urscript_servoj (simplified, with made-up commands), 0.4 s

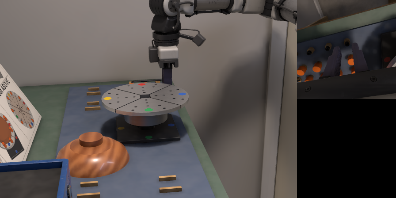R joints 85 93 -83 122 -84 94 -149, 613 -160 59, 0 0 -100, -13 99 0, 22. Torso joints 570. Camera 589 959 446, 6 -94 -35, -100 -6 -3
servoj([1.4784, 1.6246, -1.4548, 2.1347, -1.4598, 1.6366, -2.6075])
rq_move(203)
set_torso([0.570])

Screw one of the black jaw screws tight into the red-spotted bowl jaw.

servoj([1.4770, 1.6126, -1.4781, 2.1410, -1.4838, 1.6231, -2.6021])
rq_move(202)
